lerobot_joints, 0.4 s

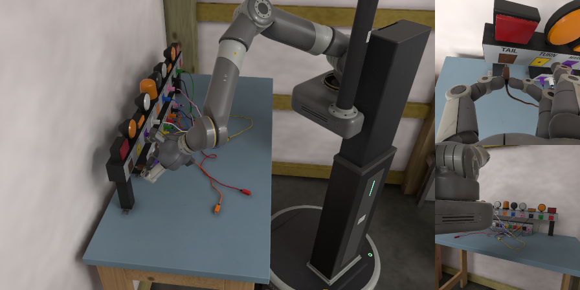R joints -61 61 47 88 96 -82 41, 223 730 1022, 64 42 -64, 65 -75 16, 6, tips 0 -17 159, 30 96 176, 0 12 160, -30 103 173. Torso joints 859. Base. Camera -620 1119 1778, 63 -50 -60, -62 -78 0
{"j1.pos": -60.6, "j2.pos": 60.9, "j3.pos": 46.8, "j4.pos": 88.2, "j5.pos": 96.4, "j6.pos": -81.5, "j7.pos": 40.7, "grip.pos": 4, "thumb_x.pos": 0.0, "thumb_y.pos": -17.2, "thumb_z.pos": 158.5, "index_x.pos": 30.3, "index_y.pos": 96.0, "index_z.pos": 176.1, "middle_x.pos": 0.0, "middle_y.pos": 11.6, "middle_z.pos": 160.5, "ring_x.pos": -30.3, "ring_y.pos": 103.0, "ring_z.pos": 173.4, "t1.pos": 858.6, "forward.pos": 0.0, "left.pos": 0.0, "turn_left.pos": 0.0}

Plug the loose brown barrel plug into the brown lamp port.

{"j1.pos": -60.4, "j2.pos": 61.2, "j3.pos": 46.6, "j4.pos": 87.4, "j5.pos": 95.7, "j6.pos": -81.1, "j7.pos": 40.1, "grip.pos": 0, "thumb_x.pos": 0.0, "thumb_y.pos": -7.1, "thumb_z.pos": 152.6, "index_x.pos": 30.3, "index_y.pos": 96.0, "index_z.pos": 176.2, "middle_x.pos": 0.0, "middle_y.pos": -4.6, "middle_z.pos": 150.9, "ring_x.pos": -30.3, "ring_y.pos": 108.2, "ring_z.pos": 169.8, "t1.pos": 858.6, "forward.pos": 0.0, "left.pos": 0.0, "turn_left.pos": 0.0}
